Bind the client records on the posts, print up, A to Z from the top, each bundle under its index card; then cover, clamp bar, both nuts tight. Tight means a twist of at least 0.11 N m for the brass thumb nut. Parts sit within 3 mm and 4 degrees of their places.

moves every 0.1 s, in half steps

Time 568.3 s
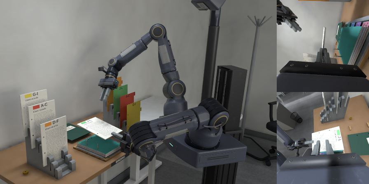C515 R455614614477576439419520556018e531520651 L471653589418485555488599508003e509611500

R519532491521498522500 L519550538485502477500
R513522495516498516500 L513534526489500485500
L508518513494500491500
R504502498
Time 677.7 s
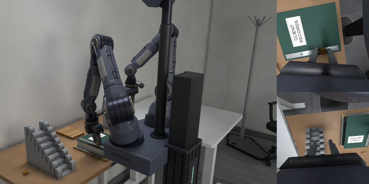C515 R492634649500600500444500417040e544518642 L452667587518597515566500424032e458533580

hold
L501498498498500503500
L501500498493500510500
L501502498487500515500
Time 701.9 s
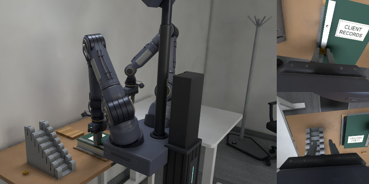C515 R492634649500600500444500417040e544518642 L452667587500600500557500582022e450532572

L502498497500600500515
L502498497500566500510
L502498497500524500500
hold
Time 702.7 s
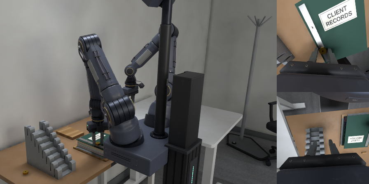C515 R492634649500600500444500417040e544518642 L452667587500600500588500548032e446532570

L501500498500416500500
L501500498500396500500
L501500498500394500500
L501498498500396500500
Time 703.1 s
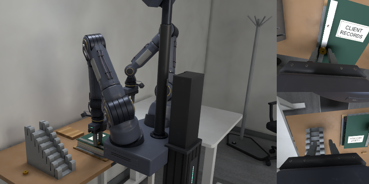C515 R492634649500600500444500417040e544518642 L452667587500600500545500589032e451532573

L501498498500394500500
L501500498500394500500
L500500497500394500500
L500498497500394500500
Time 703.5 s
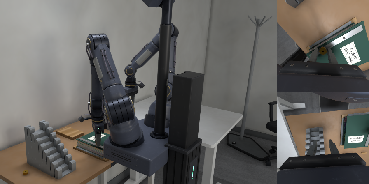C515 R492634649500600500444500417040e544518642 L452667587500600500458500591032e455531575

L501498498500394500500
L501500498500396500500
L501500498500396500500
L501500498500396500500e523500512
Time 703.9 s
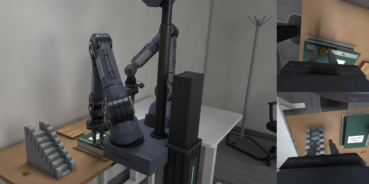C515 R492634649500600500444500417040e544518642 L452667587500600500409500542032e458531577

L501498498500396500500
L501498498500394500500
L501498498500394500500
L501500498500394500500
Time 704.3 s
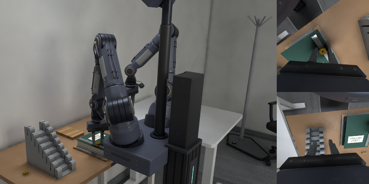C515 R492634649500600500444500417040e544518642 L452667586500600500410500456032e463531580

L501500498500394500500
L501500498500394500500
L501498498500396500500
L501498498500394500500
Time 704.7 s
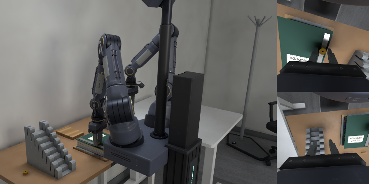C515 R492634649500600500444500417040e544518642 L452667587500600500468500405032e469532583

L501500498500394500500e537510524
L501500498500394500500
L501500498502400501468e541514522
L501498498502420501500
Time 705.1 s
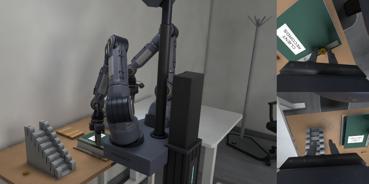C515 R492634649500600500444500417040e544518642 L452667587500600500545500411032e478535588

L500498497500448500500
L500500497500474500500
hold
hold
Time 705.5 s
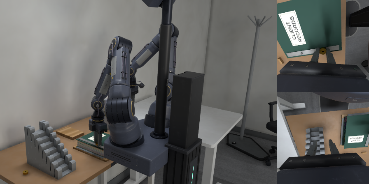C515 R492634649500600500444500417040e544518642 L452667587500600500566500425023e481536589

hold
hold
L501500498500546500500
L501500498500592500500
L500500497500610500500
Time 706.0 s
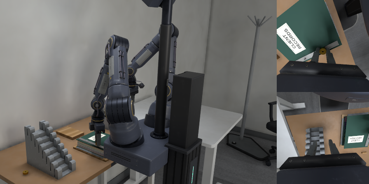C515 R492634649500600500444500417040e544518642 L452667587500600500528500404023e477534587

L500500497501612498500
L500500497500610500500
L500500497500610500500
L500500497500608500500
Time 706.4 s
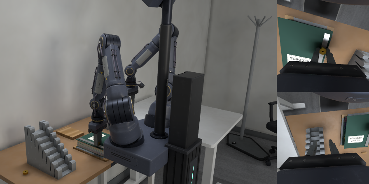C515 R492634649500600500444500417040e544518642 L452667587500600500448500414022e467532582

L501500498500612500500
L501500498500610500500
L501500498500610500500
L501500498500608500500
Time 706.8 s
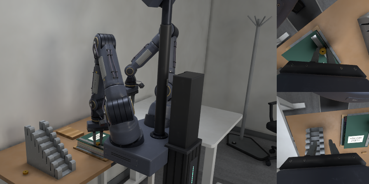C515 R492634649500600500444500417040e544518642 L452667586500600500402500480022e462531579

L501500498500610500500
L501500498500608500500
L501500498500610500500
L501500498500608500500e487500494
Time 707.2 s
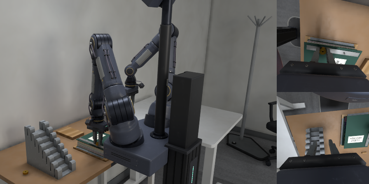C515 R492634649500600500444500417040e544518642 L452667587500600500418500557022e458531577

L501500498500610500500
L501500498500610500500
L501500498501606498500
L501500498501610498500
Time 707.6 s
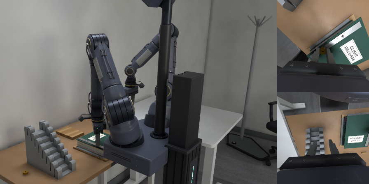C515 R492634649500600500444500417040e544518642 L452667587500600500487500599022e454531575

L502500497500610500500
L502500497500608500500e486502492
L502500497500606500500
L502500497500600500500
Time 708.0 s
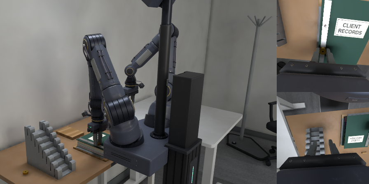C515 R492634649500600500444500417040e544518642 L452667587500600500555500584022e451532572

L502500497500586500500
L502500497500572500500
L501500498500500500500
hold
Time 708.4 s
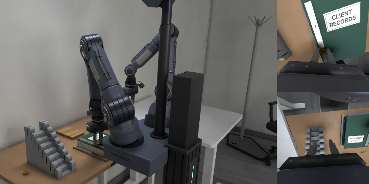C515 R492634649500600500444500417040e544518642 L452667587500600500579500561023e448532571

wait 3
L501498498500500500515
L501498498500500500510
hold
hold
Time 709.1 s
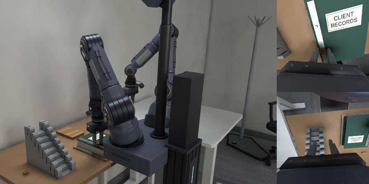C515 R492634649500600500444500417040e544518642 L452667587500600500579500562035e448532571

hold
L501490498
L501472498
L491460481500490500500
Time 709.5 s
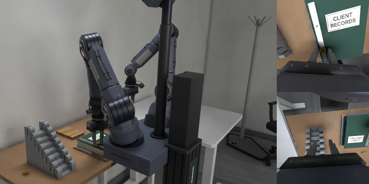C515 R492634649500600500444500417040e544518642 L452664587500600500579500562033e447530567

L477458457500474500508
L464468433502460501500
L457484413500450500500
L449492402500442500500
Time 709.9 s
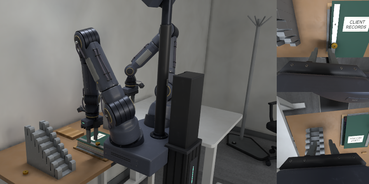C515 R492634649500600500444500417040e544518642 L445658574500600500559500581041e445525549

L448494401500442500500
L448494401500442500500
L448494401500442500500e501496427
L449494402499442502500
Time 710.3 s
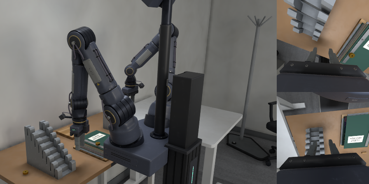C515 R492634649500600500444500417040e544518642 L434657552500600501519499598041e444523532

L448494401497442500500
L442496405498440499500
L436498410500440500500
L429504427499440502500
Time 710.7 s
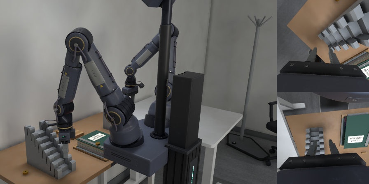C515 R492634649500600500444500417040e544518642 L421656532500600501475499597041e445524519

L415512444499438502500
L405518464499438502500
L399524477500438500500
L397528493500446500500
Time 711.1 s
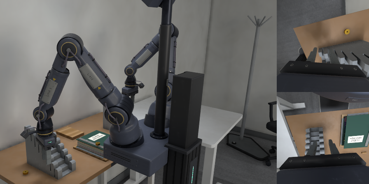C515 R492634649500600500444500417040e544518642 L401660523500600501434500575041e435531518

L398534508499454502500
L407536530499470502500
L420540551500486500500e442556550
L436536555
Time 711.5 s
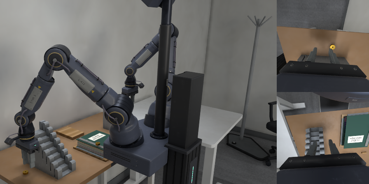C515 R491634649500600500444500417040e544518642 L380668529501600501418500557041e421543526

L457526543499498502500
L476514527
hold
hold
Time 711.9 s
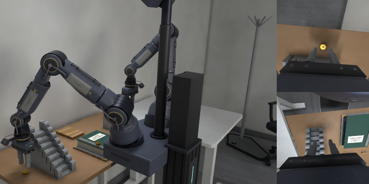C515 R491634649500600500444500417040e544518642 L374672535500600500417500556041e416548531

L500498500
hold
L503502500
L503512500
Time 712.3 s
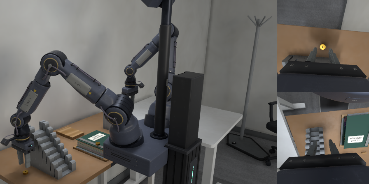C515 R492634649500600500444500417040e544518642 L374673535500600500417500556041e416548531

L502524501
L502534501
L502536501
L502530501
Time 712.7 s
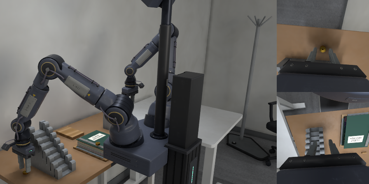C515 R492634649500600500444500417040e544518642 L374680535500600500417500556041e413553531

L502522501502500501460
L503514500
L503508500
L503504500
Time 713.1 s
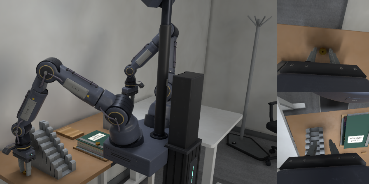C515 R492634649500600500444500417040e544518642 L374683535500600501417500556041e411556531

hold
hold
hold
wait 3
L502496501
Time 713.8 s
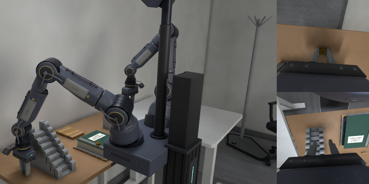C515 R492634649500600500444500417040e544518642 L374684535500600501417499556024e411556531

hold
hold
L502496501
L502482501
L505462496500496500500
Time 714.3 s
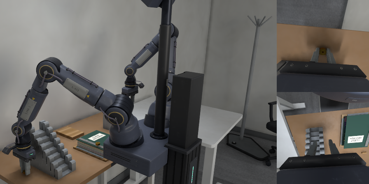C515 R491634649500600500444500417040e544518642 L374683536500600501417500556024e412555531

L520448480500480500500
L536440464500460500500
L546444452500446500500
L554450445500438500500
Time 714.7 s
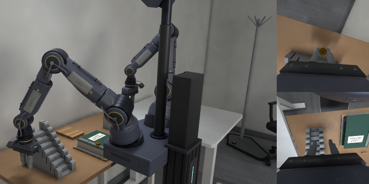C515 R492634649500600500444500417040e544518642 L379672530499600501408499538024e419544528

L558456450500436497500
L556460463500438497500e540458502
L558464487500436500500e540460516
L558470515500438500500
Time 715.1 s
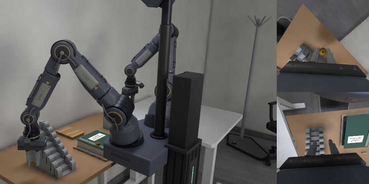C515 R492634649500600500444500417040e544518642 L392662521499600501401499485024e429534528

L559474537500438500500
L560478553500438497500
L562480561500436497500
L562482561500436500500
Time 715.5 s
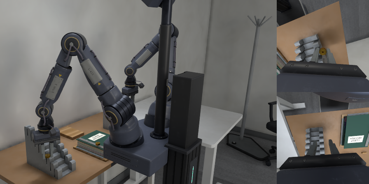C515 R492634649500600500444500417040e544518642 L405657532500600500419500442024e437528537

L560482560500436500500
L559482559500438500500
L556484562501438498500e554486563
L554488563501436498500e554490566
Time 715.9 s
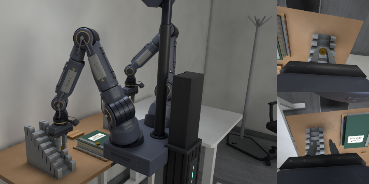C515 R492634649500600500444500417040e544518642 L417654545500600500454500411024e448523549

L545494564500436500500e546498567
L534500563500436500500e538504567
L526506563503436500500e534514569
L521510564503438500500e536520567
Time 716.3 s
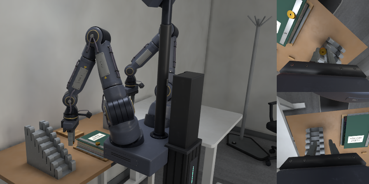C515 R492634649500600500444500417040e544518642 L425654559500600500502500400024e458524565

L518512564502438501500e537522566
L518512564500436500500
L521512564500436500500
L518512564503436500500
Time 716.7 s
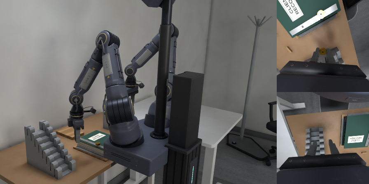C515 R492634649500600500444500417040e544518642 L428656571500600499541500409024e467530580

L520512566503436500500
L519510563502438501500
L519510563500436500500
L519510560501438498500
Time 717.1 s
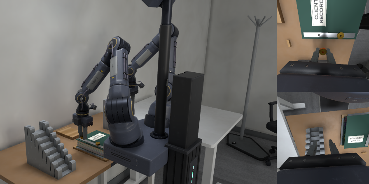C515 R492634649500600500444500417040e544518642 L433659588500600500582500443024e480538592

L514508546503452500500
L510506531502466501500e531526522
L506502516500482500500
L502500504
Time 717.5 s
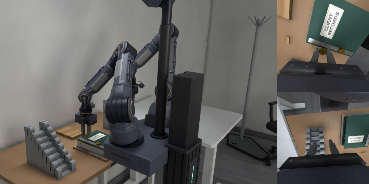C515 R492634649500600500444500417040e544518642 L435661595500600500594500467024e487544597

hold
hold
hold
hold
L501500496
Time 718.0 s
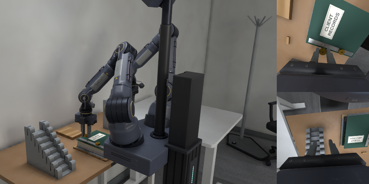C515 R492634649500600500444500417040e544518642 L435661596500600500594500467024e487544597

L499500494
hold
hold
hold
L502500501
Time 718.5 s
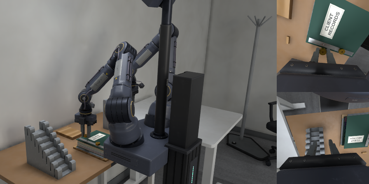C515 R492634649500600500444500417040e544518642 L434661595500600500595500467024e486544597

L503504502
L504508505
L504508505
L502508504
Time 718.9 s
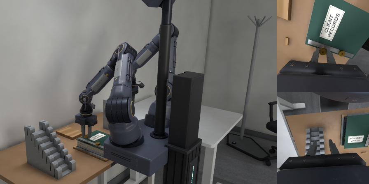C515 R492634649500600500444500417040e544518642 L435663597500600500594500467024e486545598

L502508504
L504508505
L502508504
L502508501
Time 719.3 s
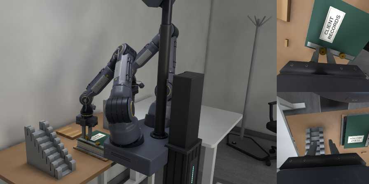C515 R492634649500600500444500417040e544518642 L435665598500600500594500467024e486546599

L501510498
L501510498
L501508498
L501508498
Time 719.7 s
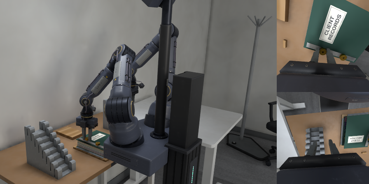C515 R492634649500600500444500417040e544518642 L436667598500600500594500467024e485547600

hold
L501498498
hold
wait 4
L501498498500508500500
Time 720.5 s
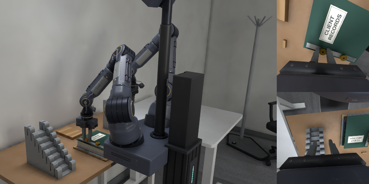C515 R492634649500600500444500417040e544518642 L436668598500600500594500467024e484548600

L501498498500546500500
L501500498500588500500
L501500498500608500500e460474477
L501498498501610498500
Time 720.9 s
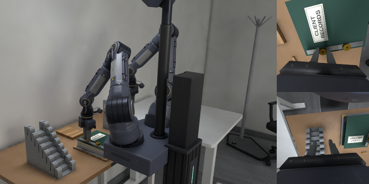C515 R492634649500600500444500417040e544518642 L436668598499600500555500417024e479543596

L502498497501610498500
L502498497500610500500e460480474
L502498497500612500500
L502498497500608500500
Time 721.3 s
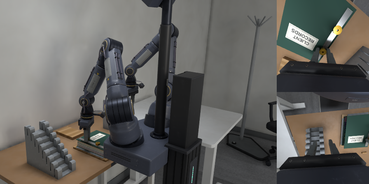C515 R492634649500600500444500417040e544518642 L436668598499600500486500401024e469538590

L501498496500610500500
L501498496500610500500
L501498496500608500500
L501498496500608500500
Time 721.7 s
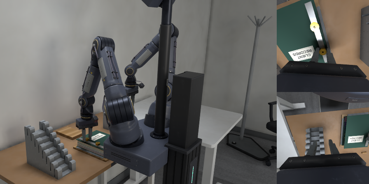C515 R492634649500600500444500417040e544518642 L436668598500600501412500452024e460536584

L501498496499612502500e474496481
L500498497499608502500
L500498497499608502500
L500498497500608500500
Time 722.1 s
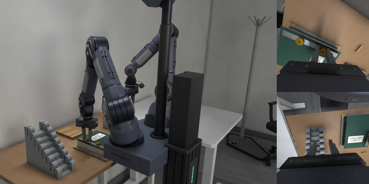C515 R492634649500600500444500417040e544518642 L436668598500600501405500532024e453535579

L500498497500610500500
L500498497499612502500
L500498497499608502500
L500498497500610500500e474502481
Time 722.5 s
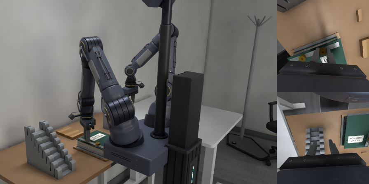C515 R492634649500600500444500417040e544518642 L435668598500600500451500587024e446535574

L500498497500610500500
L500498497500610500500
L500498497500610500500
L501498498500608500500
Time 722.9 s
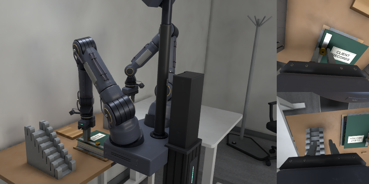C515 R492634649500600500444500417040e544518642 L435668598500600500531500595024e440536569

L501498498500608500500
L501498498500604500514
L501498498500564500508
hold
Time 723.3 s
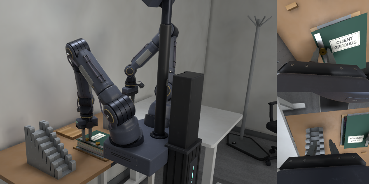C515 R492634649500600500444500417040e544518642 L435668598500600500584500554024e433538564

L501498498500502500500
L501500498500492500500
L501500498500456500500e520494517
L501498498500416500500
